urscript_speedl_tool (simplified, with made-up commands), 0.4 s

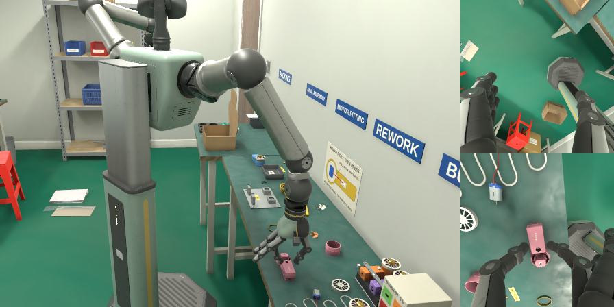R 201 670 908, -1 100 0, -100 -1 -1, 29, tips 0 -23 145, 23 102 129, 0 24 147, -23 99 133. L -388 352 1910, 0 100 0, 71 0 -71, 126, tips 0 76 145, 23 -74 147, 0 -74 147, -23 -74 147. Base. Camera 727, 1 35 94, 100 -4 0

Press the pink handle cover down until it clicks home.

right: speedl(in_tool([-0.001, 0.001, 0.005, 0.00, 0.00, 0.00]), a=5)
right: rq_move(230)
right: set_thumb([0.000, 0.014, 0.000])
right: set_index([0.000, 0.000, 0.000])
right: set_middle([0.000, -0.017, 0.000])
right: set_ring([0.000, 0.000, 0.000])
left: speedl(in_tool([0.000, 0.000, 0.000, 0.00, 0.00, 0.00]), a=5)
left: rq_move(0)
left: set_thumb([0.000, 0.000, 0.000])
left: set_index([0.000, 0.000, 0.000])
left: set_middle([0.000, 0.000, 0.000])
left: set_ring([0.000, 0.000, 0.000])
set_base([0.000, 0.000, 0.000])
